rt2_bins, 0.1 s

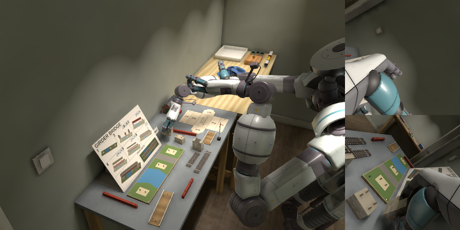R 889 -109 947, 33 11 -94, 5 99 13, 37, tips 22 27 153, 30 84 155, 6 85 154. L 635 188 1489, 56 -82 11, -80 -51 31, 119, tips 21 14 152, 30 -130 154, 6 -130 154. Camera 504 1187 1939, 22 -81 -55, -97 -25 -2

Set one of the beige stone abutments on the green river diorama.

0 121 144 126 127 127 122 207 128 128 128 128 128 128 128 128 128 128 128 128 128 128 128 0 128 128 128 128 128 128 128 128 128
